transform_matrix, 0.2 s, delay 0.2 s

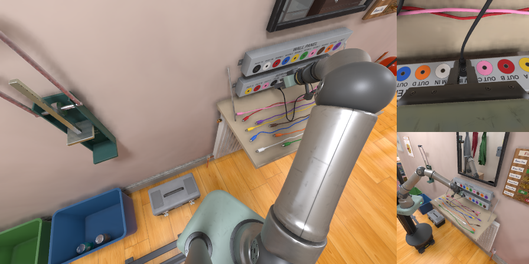R 705 212 957, 30 49 -82, -86 52 0, 12. Camera -12 190 1477, 42 31 -85, 59 -81 0
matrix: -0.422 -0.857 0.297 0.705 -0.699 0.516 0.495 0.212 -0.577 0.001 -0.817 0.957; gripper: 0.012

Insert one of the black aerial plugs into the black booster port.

matrix: -0.422 -0.856 0.297 0.710 -0.699 0.516 0.495 0.221 -0.578 0.001 -0.816 0.957; gripper: 0.000
